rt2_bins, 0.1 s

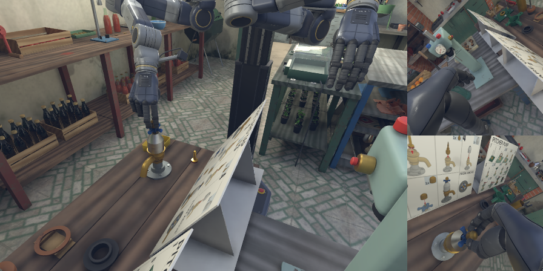R 542 -138 194, -1 0 -100, 89 46 -1, 12, tips 16 33 124, 24 60 126, 5 60 125, -10 42 56, -22 42 51. L 422 293 374, 0 0 -100, -100 0 0, 96, tips 15 12 123, 21 -106 124, 4 -106 125, -13 -107 122, -28 -104 102. Base. Camera 1022 224 546, -76 -32 -56, -41 91 4

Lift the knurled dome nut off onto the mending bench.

0 128 128 128 127 128 153 255 128 128 128 128 128 128 128 128 128 128 128 128 128 128 128 128 128 128 128 128 128 0 128 128 128 128 128 128 128 128 128 128 128 128 128 128 128 128 128 128
